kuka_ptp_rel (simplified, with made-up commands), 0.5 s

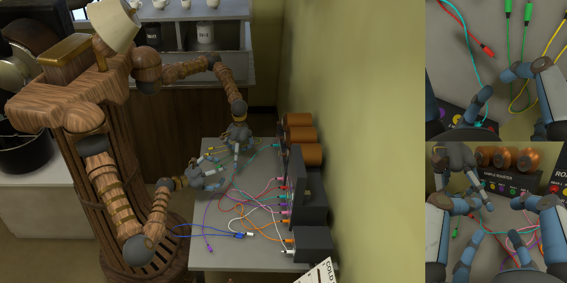R joints 45 69 -138 138 -46 -58 -128, 478 87 141, 66 74 -17, 45 -56 -70, 76, tips 0 -48 179, 48 0 179, 0 48 179, -48 0 179. L joints 70 83 -104 127 75 -85 67, 516 324 82, 0 2 -100, -99 -13 0, 24, tips 0 22 163, 146 0 157, 0 -21 163, -146 0 157. Torso joints 351. Base. Camera 882 -1048 1328, -27 72 -64, 95 32 -5

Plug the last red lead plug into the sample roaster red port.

R: PTP_REL {A1 0.16, A2 0.03, A3 0.30, A4 1.11, A5 1.51, A6 -1.89, A7 -1.09}
R: GRIP(76.3)
L: PTP_REL {A1 1.01, A2 -0.71, A3 -0.05, A4 -0.18, A5 -0.08, A6 0.53, A7 1.32}
L: GRIP(23.3)
